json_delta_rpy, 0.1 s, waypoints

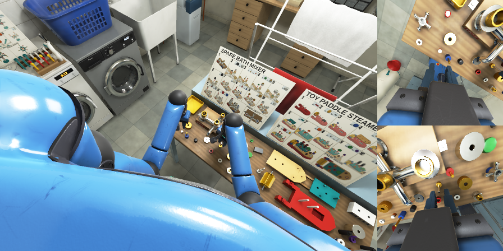R 459 -21 78, -1 -1 -100, -42 -91 1, 21. L 443 220 131, 0 -1 -100, 11 -99 1, 28. Base. Camera 90 26 868, 44 18 -88, 39 -92 0

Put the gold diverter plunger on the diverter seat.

{"right": {"position": {"x": 0.0, "y": -1.7, "z": 0.4}, "rotation": {"roll": 0.2, "pitch": -0.1, "yaw": 0.0}}, "left": {"position": {"x": -13.0, "y": 20.6, "z": 0.0}, "rotation": {"roll": 0.3, "pitch": 0.2, "yaw": 0.6}}, "base": {"forward": -0.1, "left": 0.0, "turn_left": 0.0}}
